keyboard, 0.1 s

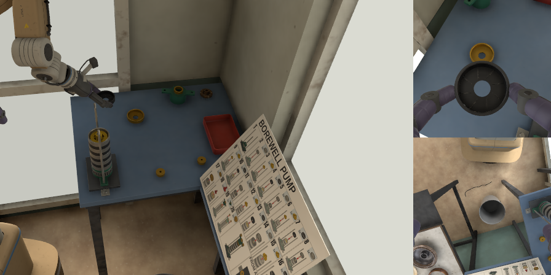R -329 637 502, 0 100 0, 9 0 100, 126, tips 0 -74 146, 0 74 147. L -210 928 951, 49 79 38, 63 -1 -78, 51, tips 0 34 146, 0 -34 146. Base. Camera 1080, 8 75 66, 99 -11 0

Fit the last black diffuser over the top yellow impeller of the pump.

L> a10 r11 s17 e2 x15
